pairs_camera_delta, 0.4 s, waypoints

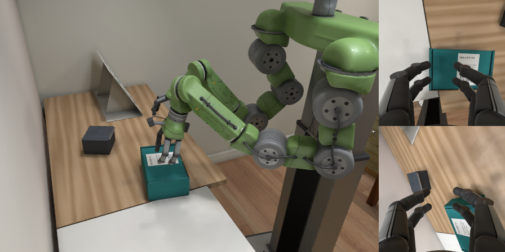R -111 -43 1258, -59 63 50, 78 60 17, 44, tips 18 -30 147, 18 30 147, -18 30 147, -18 -30 147. L -85 97 1040, -30 82 48, -24 -55 80, 45, tips 18 30 146, 18 -30 147, -18 -31 147, -18 31 147. Base. Camera 773, 2 -87 -50

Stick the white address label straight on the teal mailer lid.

R: position x=+1 y=+0 z=+0 rotation rx=-0.2 ry=-0.4 rz=-0.1 grip=+1 thumb thumb_x=+0 thumb_y=+1 thumb_z=+0 index index_x=+0 index_y=+0 index_z=+0 middle middle_x=+0 middle_y=-1 middle_z=+0 ring ring_x=+0 ring_y=+1 ring_z=+0 | L: position x=-12 y=+24 z=-66 rotation rx=-0.4 ry=-4.2 rz=+6.4 grip=+1 thumb thumb_x=+0 thumb_y=+0 thumb_z=+0 index index_x=+0 index_y=+0 index_z=+0 middle middle_x=+0 middle_y=+0 middle_z=+0 ring ring_x=+0 ring_y=+0 ring_z=+0 | base forward=+0 left=+0 turn_left=+0.0
